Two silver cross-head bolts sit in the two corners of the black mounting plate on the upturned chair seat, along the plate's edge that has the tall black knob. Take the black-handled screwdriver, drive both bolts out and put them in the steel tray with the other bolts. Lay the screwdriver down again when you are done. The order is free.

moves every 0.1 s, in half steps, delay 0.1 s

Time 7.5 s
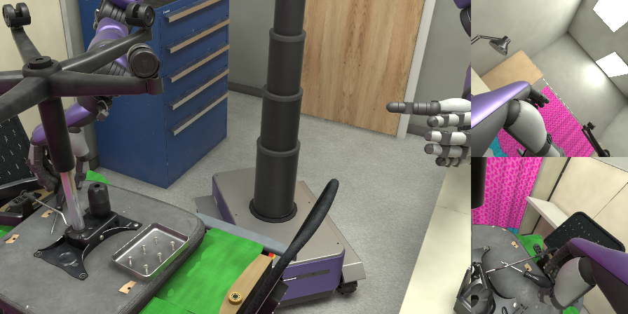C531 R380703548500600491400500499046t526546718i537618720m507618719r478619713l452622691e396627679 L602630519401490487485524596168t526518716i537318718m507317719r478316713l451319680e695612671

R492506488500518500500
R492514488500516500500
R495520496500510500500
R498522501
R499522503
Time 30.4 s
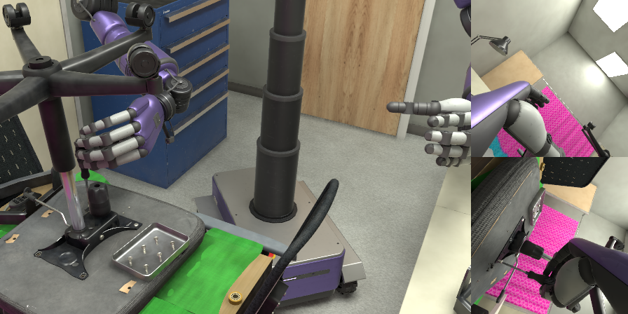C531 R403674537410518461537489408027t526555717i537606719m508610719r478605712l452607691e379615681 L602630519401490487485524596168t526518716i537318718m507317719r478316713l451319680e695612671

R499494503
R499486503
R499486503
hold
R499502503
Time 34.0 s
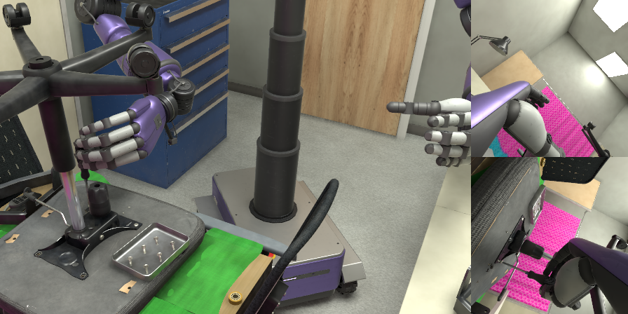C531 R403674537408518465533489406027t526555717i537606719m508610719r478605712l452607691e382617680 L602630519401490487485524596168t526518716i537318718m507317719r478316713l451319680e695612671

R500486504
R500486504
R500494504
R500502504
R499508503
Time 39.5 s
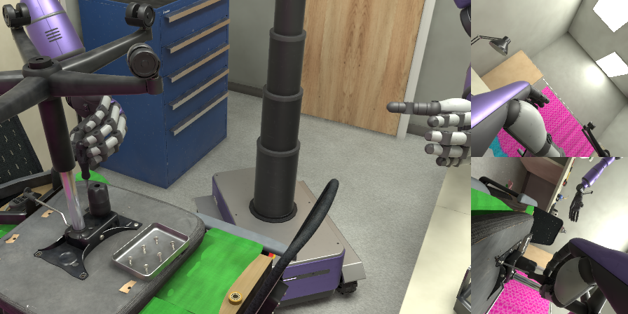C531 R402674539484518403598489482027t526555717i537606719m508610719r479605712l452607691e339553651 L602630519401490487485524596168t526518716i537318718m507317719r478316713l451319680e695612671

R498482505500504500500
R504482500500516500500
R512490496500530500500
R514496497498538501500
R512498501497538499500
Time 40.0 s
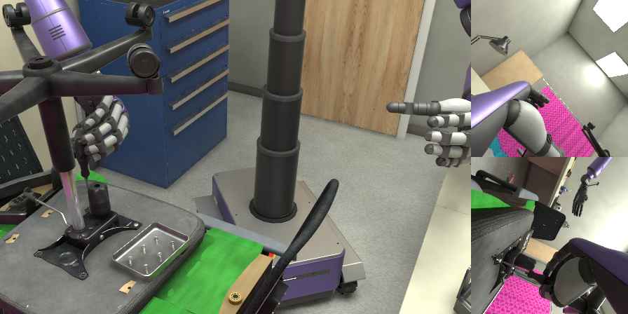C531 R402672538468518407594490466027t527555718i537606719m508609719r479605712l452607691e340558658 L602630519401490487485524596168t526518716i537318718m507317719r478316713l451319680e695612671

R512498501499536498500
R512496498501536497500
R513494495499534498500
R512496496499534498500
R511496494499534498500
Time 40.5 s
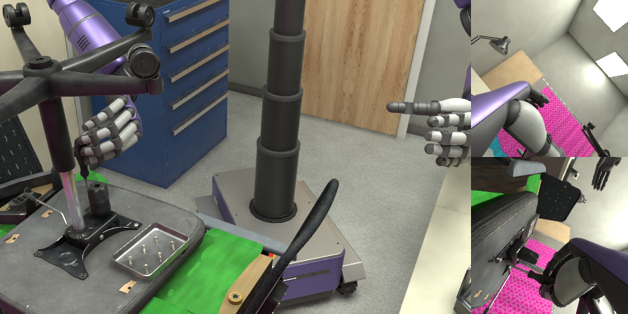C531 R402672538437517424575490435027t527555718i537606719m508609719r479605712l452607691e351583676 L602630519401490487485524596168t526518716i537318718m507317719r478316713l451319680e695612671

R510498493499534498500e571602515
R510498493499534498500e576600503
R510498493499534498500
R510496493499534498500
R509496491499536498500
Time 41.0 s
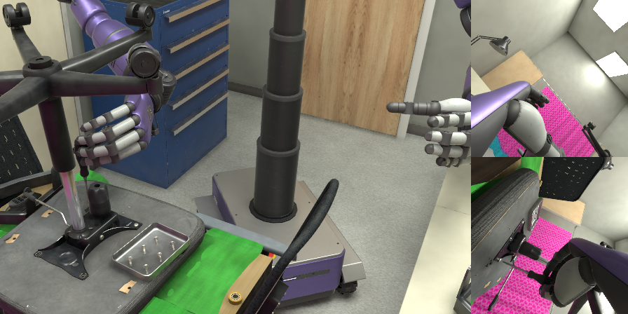C531 R403672537415517450549490413027t527555718i537606719m508609719r479605712l452607691e371608681 L602630519401490487485524596168t526518716i537318718m507317719r478316713l451319680e695612671

R507498492501536497500
R506498490499536498500
R506498490499536498500t502528491r500499500
R504498491499536498500e604568440
R504498491499536498500
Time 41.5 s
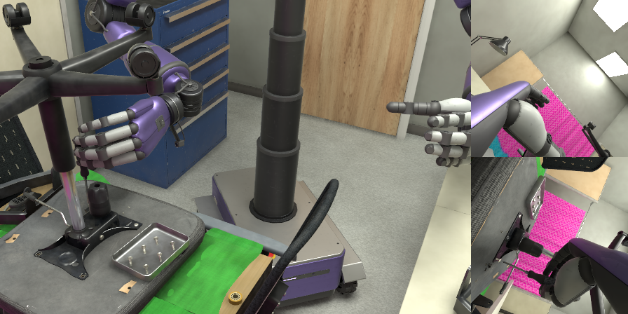C531 R403672537403518483515489402027t527555718i537606719m508609719r479605712l452607691e398628675 L602630519401490487485524596168t526518716i537318718m507317719r478316713l451319680e695612671

R503498489500536500500
R503498489502536499500
R502498490501532497500
R502498495499520498500
hold
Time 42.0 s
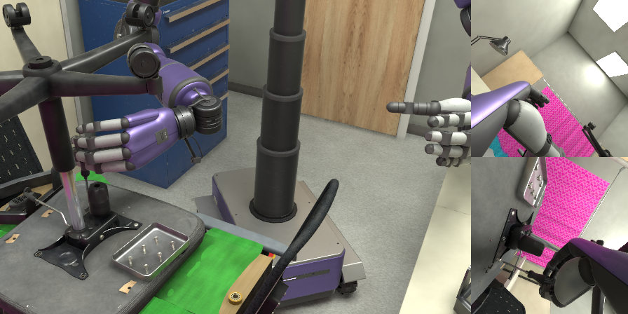C531 R403672536403518515483489402027t527555717i537606719m508609719r479605712l452607691e419638661 L602630518401490487485524596168t526518716i537318718m507317719r478316713l451319680e695612672

R499502503
R497504504
R498504501
hold
hold
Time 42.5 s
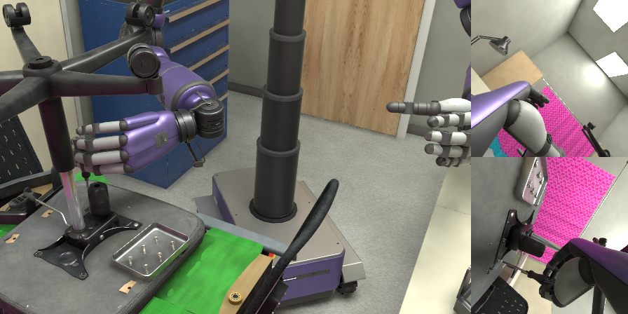C531 R403673536403518516482489402027t527555717i537606719m508609719r479605712l452607691e419638661 L602630518401490487485524596168t526518716i537318718m507317719r478316713l451319680e695612671

hold
R499494503
R499490503
R500492504
R499496507
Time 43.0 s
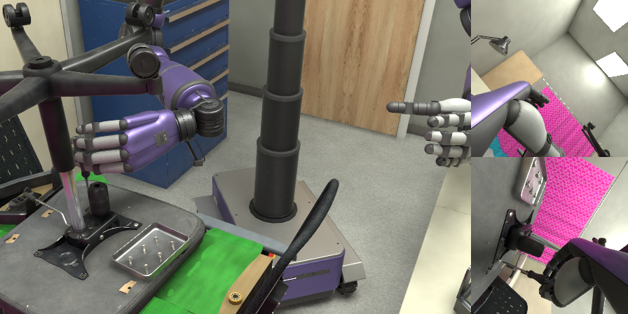C531 R403672536403518515482489402027t527555717i537606719m508609719r479605712l452607691e419638662 L602630519401490487485524596168t526518716i537318718m507317719r478316713l451319680e695612671

R499504507
R499508503
hold
hold
hold
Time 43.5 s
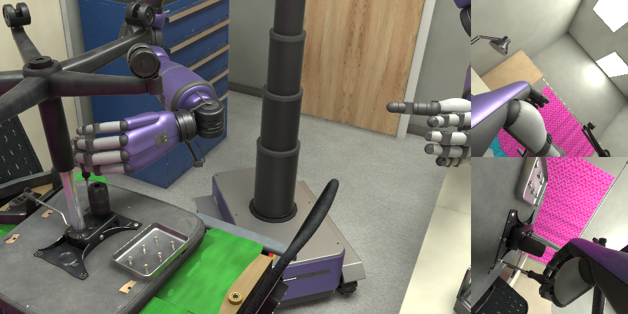C531 R403673536403518516482489402027t527555717i537606719m508609719r479605712l452607691e419638662 L602630519401490487485524596168t526518716i537318718m507317719r478316713l451319680e695612671

hold
R500504504
R500508504
hold
hold
R499490503
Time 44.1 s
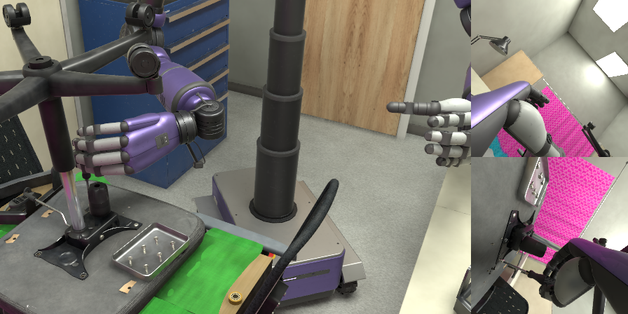C531 R403674537403518516482489402027t527555717i537606719m508609719r479605712l452607691e419638662 L602630519401490487485524596168t526518716i537318718m507317719r478316713l451319680e695612671

R499484503
R498484501
R500494500
R499502498
R500508500
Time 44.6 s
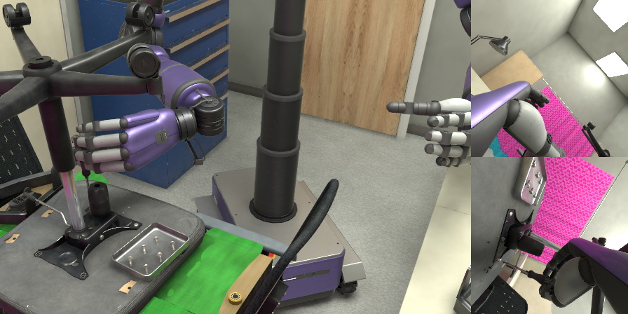C531 R404672536403518516482489402027t527555717i537606719m508609719r479605712l452607691e419638662 L602630519401490487485524596168t526518716i537318718m507317719r478316713l451319680e695612671

hold
hold
hold
R499504503
R499508503
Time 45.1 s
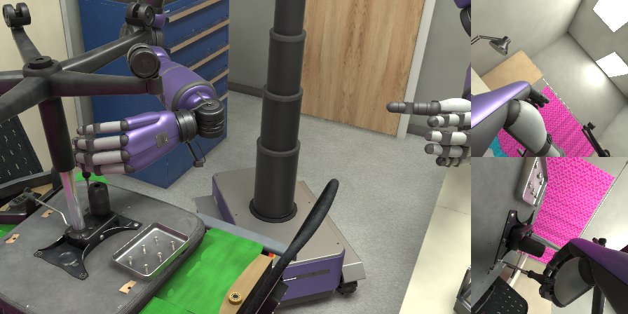C531 R404673536403518516482489402027t527555717i537606719m508609719r479605712l452607691e419638662 L602630519401490487485524596168t526518716i537318718m507317719r478316713l451319680e695612671

hold
hold
R499490503
R499482503
hold
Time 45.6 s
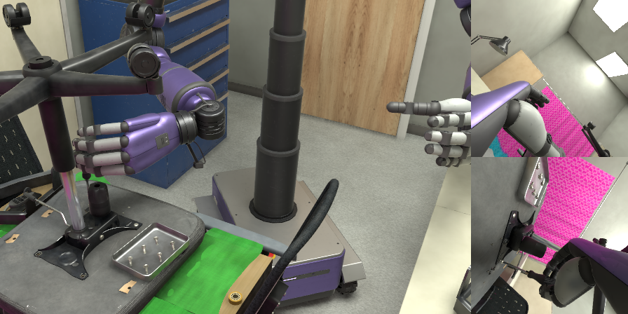C531 R404673536403518515482489402027t527555717i537606719m508609719r479605712l452607691e419638662 L602630519401490487485524596168t526518716i537318718m507317719r478316713l451319680e695612671

R497494504
R497502504
R497506504e509504473
R499506503
hold
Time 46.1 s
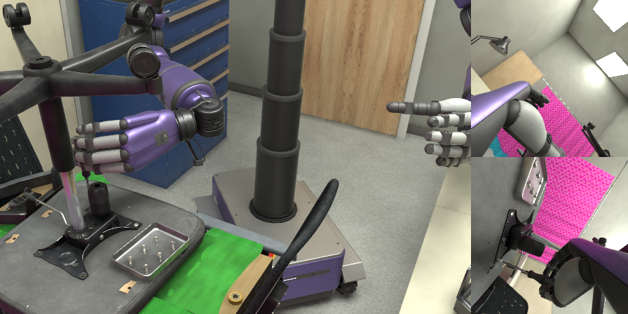C531 R403673536403518515482489402027t527555717i537606719m508609719r479605712l452607691e418638662 L602630519401490487485524596168t526518716i537318718m507317719r478316713l451319680e695612671

hold
hold
R500502504
R500506504
R502506504
hold
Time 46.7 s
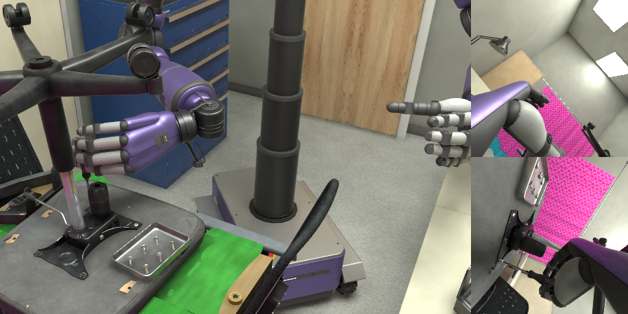C531 R403674537403518516482489402027t527555717i537606719m508609719r479605712l452607691e419638662 L602630519401490487485524596168t526518716i537318718m507317719r478316713l451319680e695612671

hold
hold
R497490504t501528491r501497499
R499482503
hold
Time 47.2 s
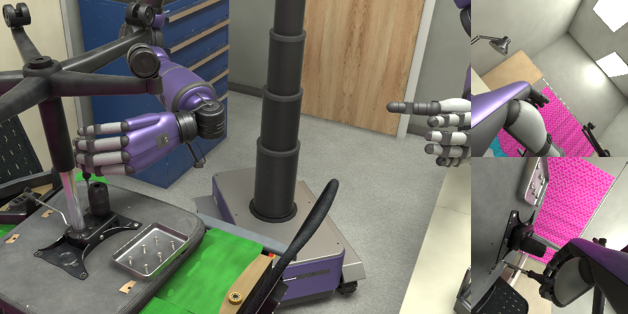C531 R404673537403518515482489402027t527555717i537606719m508609719r479605712l452607691e418638662 L602630519401490487485524596168t526518716i537318718m507317719r478316713l451319680e695612671

hold
R498502501
R498506501
hold
hold
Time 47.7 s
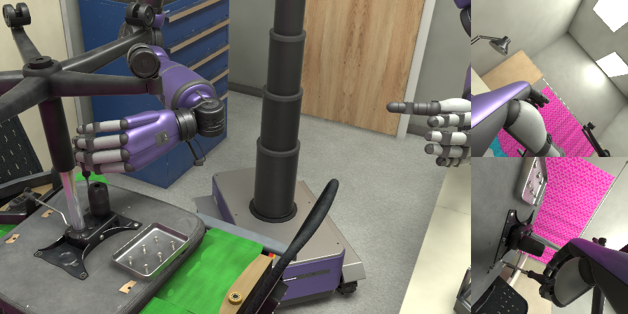C531 R404673537403518516482489402027t527555717i537606719m508609719r479605712l452607691e419638662 L602630519401490487485524596168t526518716i537318718m507317719r478316713l451319680e695612671

hold
R499504503
R499508503
R501506502
hold
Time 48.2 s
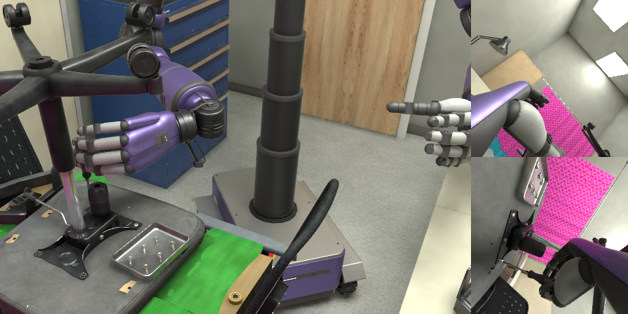C531 R404674536403518516482489402027t526555717i537606719m508609719r479605712l452607691e419638662 L602630519401490487485524596168t526518716i537318718m507317719r478316713l451319680e695612671

R499504503
hold
hold
R499496503
R499488503
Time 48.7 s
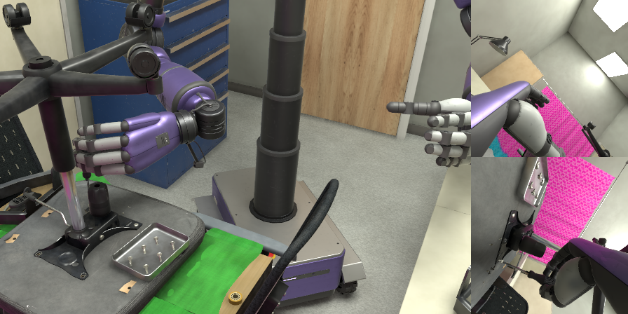C531 R404674536403518516482489402027t526555717i537606719m508609719r479605712l452607691e419638662 L602630519401490487485524596168t526518716i537318718m507317719r478316713l451319680e695612671

R496486502
hold
R498500501r500498500
R498508501
R499506503
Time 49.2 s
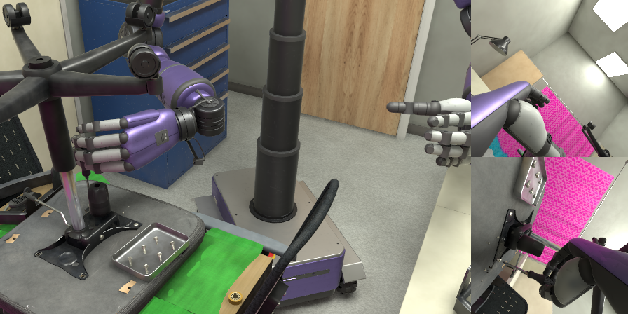C531 R403673536403518516482489402027t527555717i537606719m508609719r479605713l452607691e419638662 L602630519401490487485524596168t526518716i537318718m507317719r478316713l451319680e695612671

hold
R501498502500500500500r500496499
hold
hold
hold
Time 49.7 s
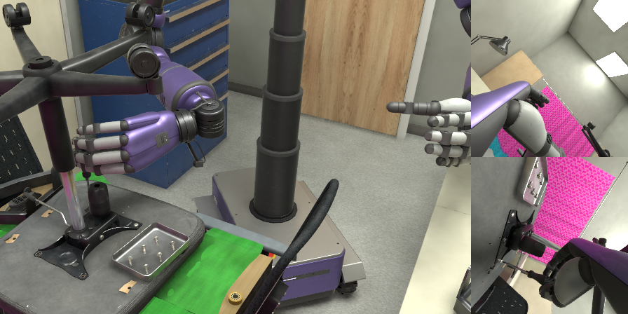C531 R404673536403518516482489402027t527555717i537606719m508609719r479605713l452607691e419638662 L602630519401490487485524596168t526518716i537318718m507317719r478316713l451319680e695612671

R497502504
R497506504
R499506503
hold
R499504503
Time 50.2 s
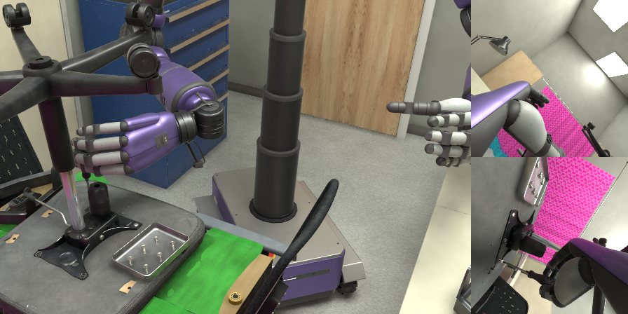C531 R403674536403518516482489402027t526555717i537606719m508609719r478605713l452607691e419638662 L602630519401490487485524596168t526518716i537318718m507317719r478316713l451319680e695612671

hold
hold
R499496503
R499488503
R497486504
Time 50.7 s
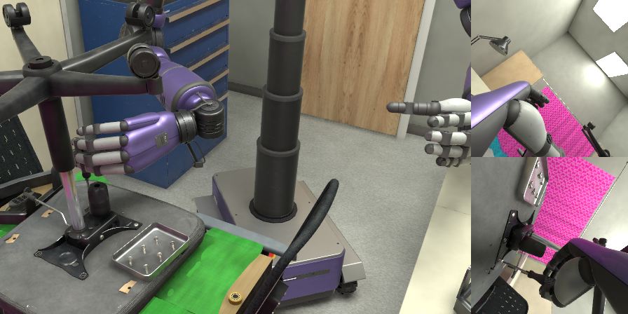C531 R403673536403518516482489402027t527555717i537606719m508609719r478605713l452607691e419638662 L602630519401490487485524596168t526518716i537318718m507317719r478316713l451319680e695612671

R498490505
R500500504
R499508503
hold
R499502503
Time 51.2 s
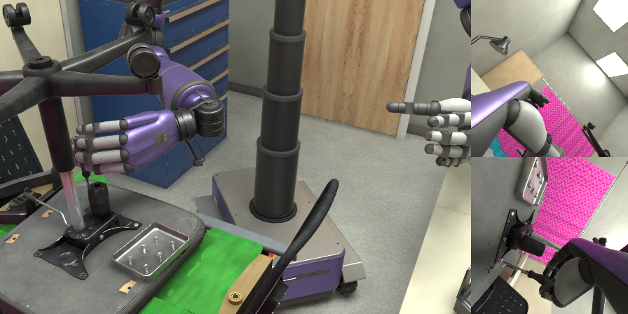C531 R403673537403518516482489402027t527555717i537606719m508609719r478605713l452607691e419638662 L602630518401490487485524596168t526518716i537318718m507317719r478316713l451319680e695612671

hold
hold
R500502500
R500506500
hold
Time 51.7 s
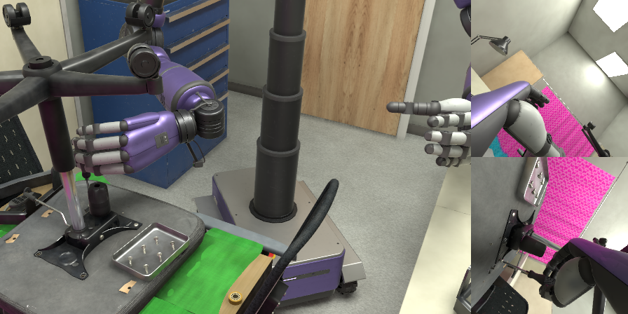C531 R403674536403518516482489402027t526555717i537606719m508609719r478605713l452607691e419638662 L602630519401490487485524596168t526518716i537318718m507317719r478316713l451319680e695612671

hold
R499504503
hold
R499502503
R499494503
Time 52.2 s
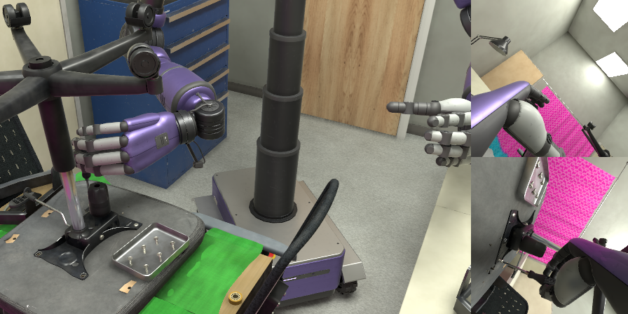C531 R403674536403518516482489402027t526555717i537606719m508609719r478605713l452607691e419638662 L602630519401490487485524596168t526518716i537318718m507317719r478316713l451319680e695612671

R499486503
R499486503
R500492504
R500502504
R499508503t502528491r501495498
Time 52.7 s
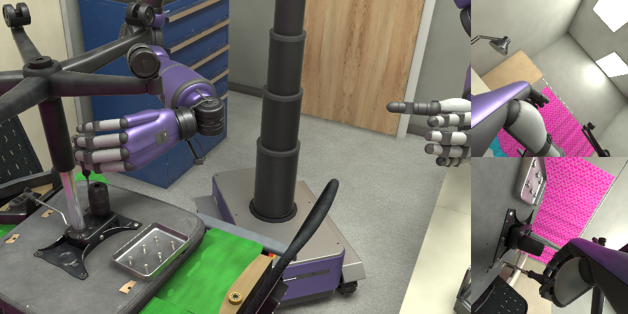C531 R404672537403518516482489402027t527555717i537606719m508609719r478605713l452607691e419638662 L602630519401490487485524596168t526518716i537318718m507317719r478316713l451319680e695612671

R499506503
hold
Rr500497499
hold
hold
R498504501
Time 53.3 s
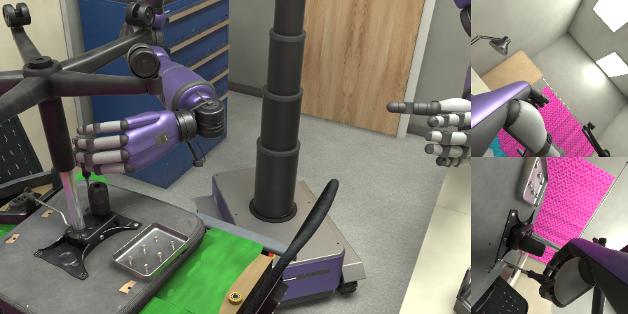C531 R404673537403518516482489402027t527555717i537606719m508609719r479604712l452607691e419638662 L602630519401490487485524596168t526518716i537318718m507317719r478316713l451319680e695612671

R500508500
R501506502
hold
hold
R497504508499484498500e472490503
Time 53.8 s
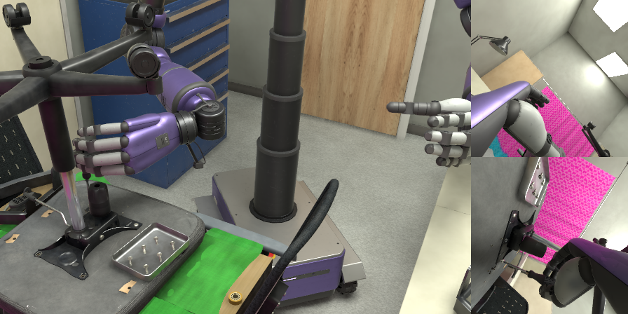C531 R404674536403518516482489402027t527555717i537606719m508609719r479604712l452607691e420638662 L602630519401490487485524596168t526518716i537318718m507317719r478316713l451319680e695612671

R497506513500468500500
R497506520500462500500
R496506518500462500500
R497506515500462500500
R495506516500462500500
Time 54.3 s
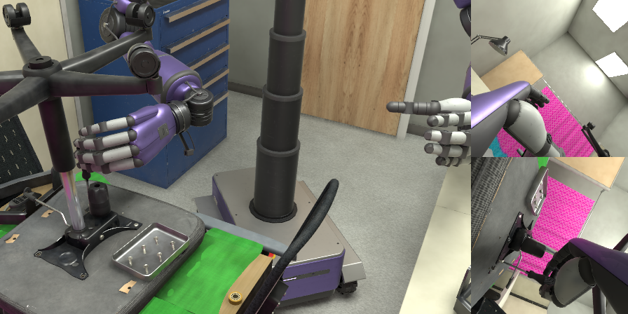C531 R404674537403518484514489402027t526555717i537606719m508609719r478604712l452607691e397628676 L602630519401490488485524596168t526518716i537318718m507317719r478316713l451319680e695612671

R492504515502462499500
R490504516502462499500e411436506
R490506516500464500500e415432497
R491506514500464500500
R489506514500464500500
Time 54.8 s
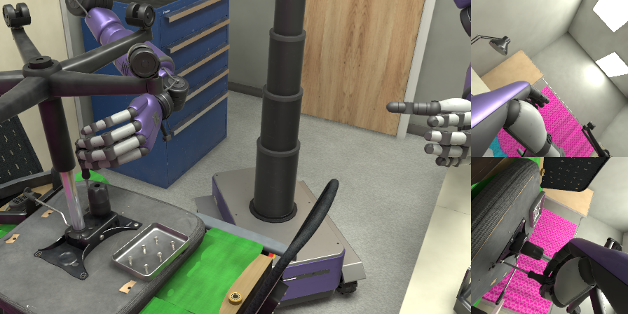C531 R403674538415518451548489413027t526555717i537606719m508609719r478604712l452607691e370607681 L602630519401490488485524596168t526518716i537318718m507317719r478316713l451319680e695612671

R489506514500464500500
R489506513502464499500
R488504511502464499500
R486506512502464499500
R486506512500464500500e453426443
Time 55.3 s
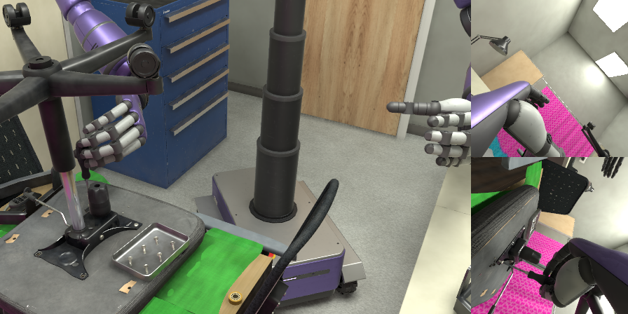C531 R403674539438518424576488435027t526555717i537606719m508609719r478605713l452607691e350581675 L602630519401490488485524596168t526518716i537318718m507317719r478316713l451319680e695612671

R485506510501466502500
R486506507501466502500
R485506506503466501500
R483506506503466501500
R483506506503466501500
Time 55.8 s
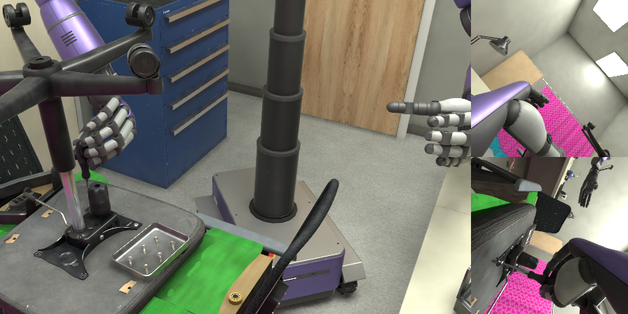C531 R402674539468518407593489466027t526555717i537606719m508609719r478605713l452607691e340559658 L602630519401490487485524596168t526518716i537318718m507317719r478316713l451319680e695612671

R485506506501468502500
R488506504501482502500
hold
hold
hold
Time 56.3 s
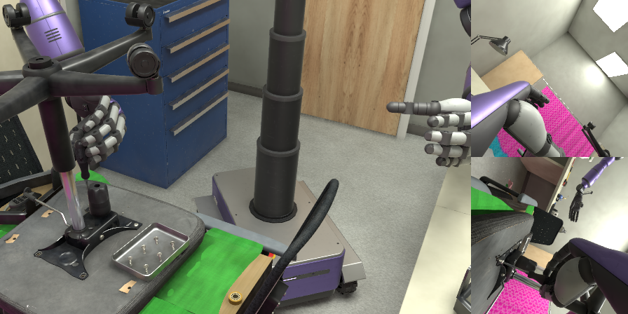C531 R401674539484517403598489482027t526555717i537606719m507609719r478605713l452607691e339553651 L602630519401490487485524596168t526518716i537318718m507317719r478316713l451319680e695612671

R499492503
R499482503502504499500
R504482500500516500500
R511490499500530500500
R513496500500538500500
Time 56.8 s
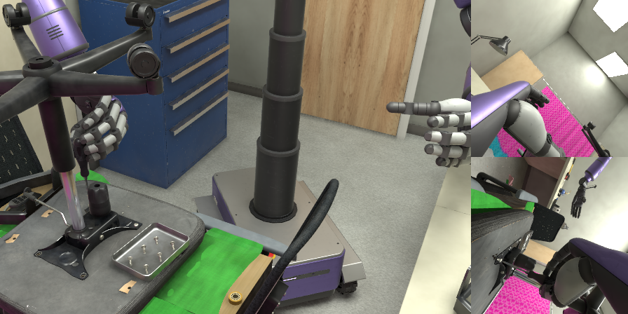C531 R401672538472519406595490470027t527555717i537606719m508609719r478604712l452607691e339554654 L602630518401490487485524596168t526518716i537318718m507317719r478316713l451319680e695612671

R513496500500538500500
R513496500499536498500
R512496498499534498500
R512498498499534498500
R512498496499534498500
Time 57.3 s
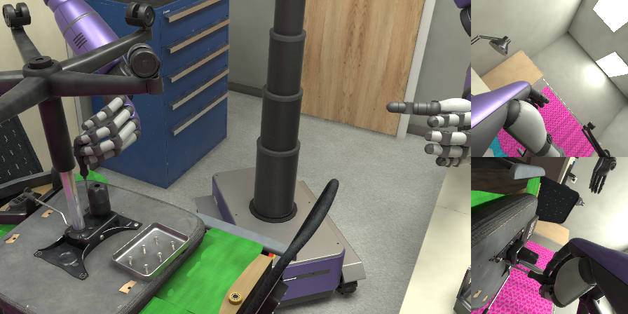C531 R402672538439518423577490437027t527555717i537606719m508609719r478604712l452607691e347576672 L602630519401490487485524596168t526518716i537318718m507317719r478316713l451319680e695612671

R513496495499534498500e564604528
R512496494499534498500e571604515
R510496493499534498500e579604509
R510498493499534498500e586602501
R510498493499534498500e592600491
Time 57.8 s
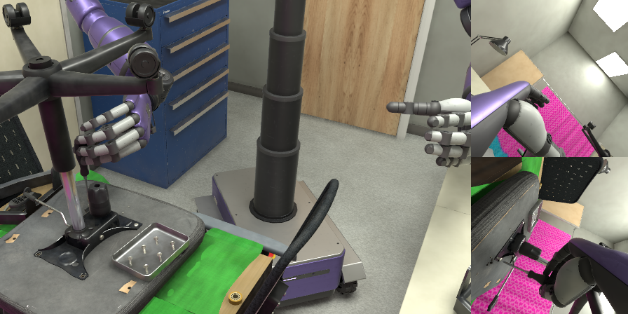C531 R402672538417518448551490415027t527555717i537606719m508609719r478604712l452607691e366602680 L602630519401490487485524596168t526518716i537318718m507317719r478316713l451319680e695612671

R509498491499534498500e598598481
R507498492499536498500e602592472
R507498492499536498500
R506496490499536498500
R504498491500536500500
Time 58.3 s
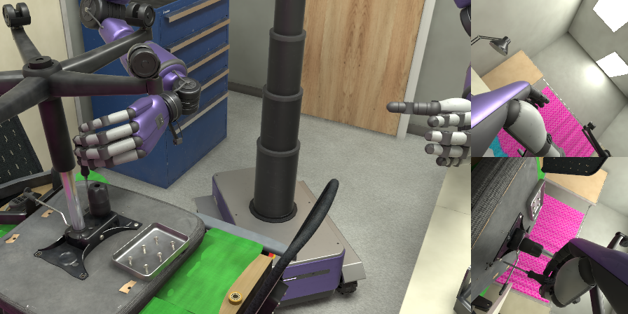C531 R403672537404518480519489402027t527555717i537606719m508609719r479604712l452607691e392624677 L602630519401490487485524596168t526518716i537318718m507317719r478316713l451319680e695612671

R505498488500536500500
R503498489499536498500
R503496489499536498500
R502498490500532500500
R502498495500520500500
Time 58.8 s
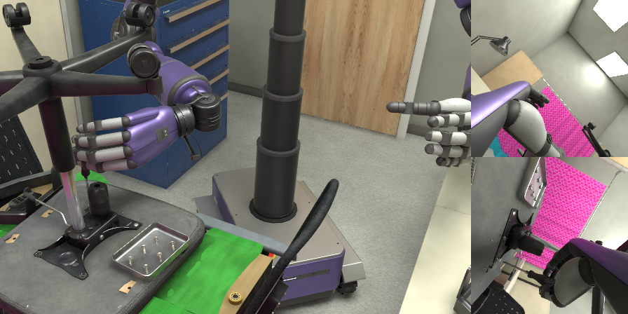C531 R403672536402518513485489402027t527555717i537606719m508609719r479604712l452607691e417637663 L602630519401490487485524596168t526518716i537318718m507317719r478316713l451319680e695612671

hold
R500502504
R497504504
R498504501
hold
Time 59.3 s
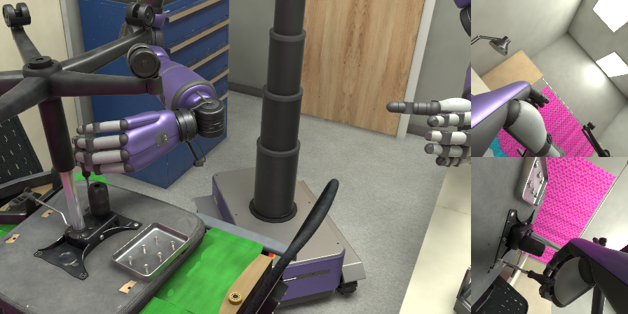C531 R403673536403518516482489402027t527555717i537606719m508609719r479604712l452607691e419638661 L602630518401490487485524596168t526518716i537318718m507317719r478316713l451319680e695612671

hold
hold
R499504503
R500508504e510504475
R500506504
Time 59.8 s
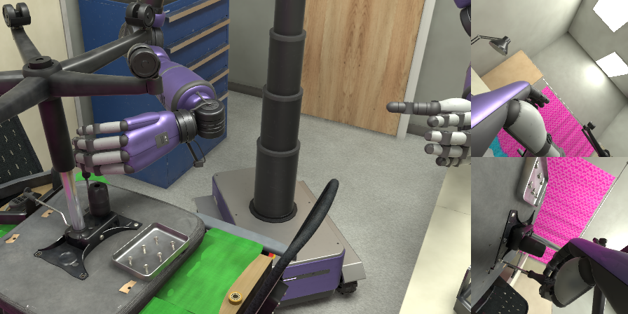C531 R404674536403518516482489402027t527555717i537606719m508609719r479604712l452607691e419638661 L602630519401490487485524596168t526518716i537318718m507317719r478316713l451319680e695612671

hold
hold
R499504507502484499500
R499506512502468499500
R497506520499462498500
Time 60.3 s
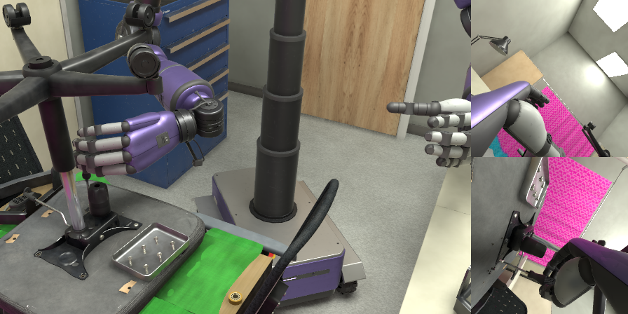C531 R404674536402518505493490401027t527555717i537606719m508609719r478604712l452607691e411635666 L602631518401490488485524596168t526518716i537318718m507317719r478316713l451319680e695612671

R494506519499462498500
R494506514500462500500
R494506514500462500500
R493506517500462500500e413442511
R493506517500462500500
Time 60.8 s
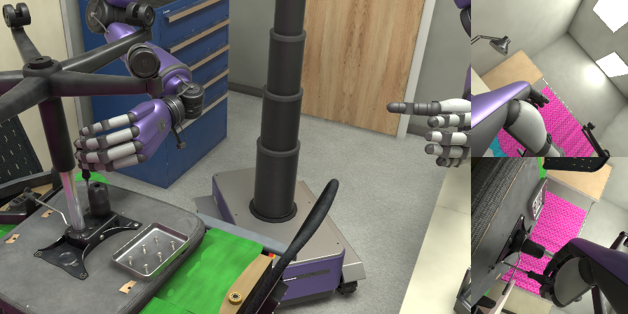C531 R403674537406518470528489405027t526555717i537606719m508609719r478604712l452607691e385620679 L602630519401490488485524596168t526518716i537318718m507317719r478316713l451319680e695612671

R491506514500464500500
R490506512500464500500
R489504513500464500500t503529491i499482494m499495499r501495498
R489504514502464499500
R489506513502464499500e432420463
